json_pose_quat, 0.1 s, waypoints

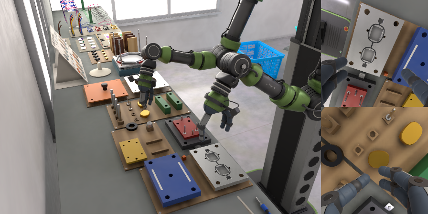R 585 -241 81, 0 -10 -100, -64 -76 7, 13, tips 0 -16 145, 12 15 147, -12 14 146. L 468 164 166, -1 0 -100, 97 26 -1, 88, tips 0 53 146, 12 -52 147, -12 -52 147. Base. Camera 884 830 737, -28 -81 -52, -94 34 -3
{"right": {"position": [0.585, -0.241, 0.081], "rotation": [0.046, 0.938, -0.342, 0.017], "gripper": 0.013, "thumb": [0.000, -0.016, 0.145], "index": [0.012, 0.015, 0.147], "middle": [-0.012, 0.014, 0.146]}, "left": {"position": [0.468, 0.164, 0.166], "rotation": [0.003, -0.608, -0.794, 0.002], "gripper": 0.088, "thumb": [0.000, 0.053, 0.146], "index": [0.012, -0.052, 0.147], "middle": [-0.012, -0.052, 0.147]}, "base": [0.000, 0.000, 0.000]}

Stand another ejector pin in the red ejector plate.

{"right": {"position": [0.606, -0.284, 0.078], "rotation": [0.056, 0.938, -0.342, 0.023], "gripper": 0.012, "thumb": [0.000, -0.015, 0.145]}, "left": {"position": [0.467, 0.164, 0.166]}, "base": [0.000, 0.000, 0.001]}
